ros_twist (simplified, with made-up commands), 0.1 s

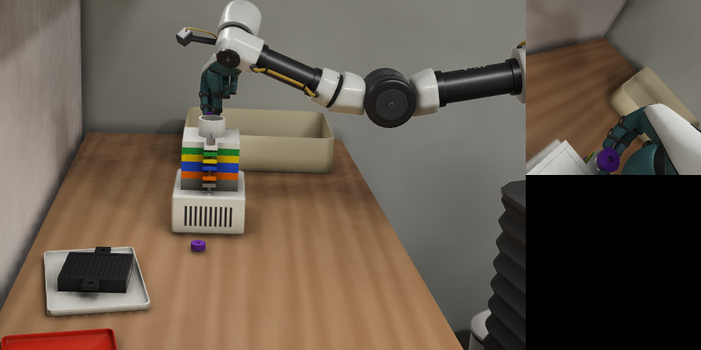R 641 -451 206, 1 0 -100, 10 -99 0, 22, tips 15 28 125, 24 66 126, 7 65 126, -9 40 66, -22 39 59. Base. Camera 948 1258 623, -23 -93 -30, -97 22 5

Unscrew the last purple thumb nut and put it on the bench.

twist: {linear: {x: -0.003, y: 0.000, z: -0.005}, angular: {x: 0.02, y: 0.00, z: 1.58}}
gripper: {position: 0.005}
thumb: {thumb_x: 0.002, thumb_y: 0.076, thumb_z: -0.031}
index: {index_x: -0.011, index_y: -0.043, index_z: -0.011}
middle: {middle_x: 0.000, middle_y: -0.043, middle_z: -0.023}
ring: {ring_x: 0.000, ring_y: 0.000, ring_z: -0.010}
little: {little_x: 0.000, little_y: 0.000, little_z: 0.000}
cmd_vel: {linear: {x: 0.000, y: 0.000}, angular: {z: 0.00}}
